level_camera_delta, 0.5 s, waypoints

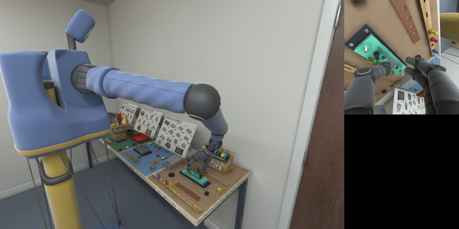R 129 631 934, -44 85 28, -89 -44 -8, 24, tips 0 -27 178, 15 19 178, -15 19 178. Base. Camera 720, 0 26 96, 100 1 0

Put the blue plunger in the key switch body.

R310504517502497497494t500506499i500500500m500500500 B500500500
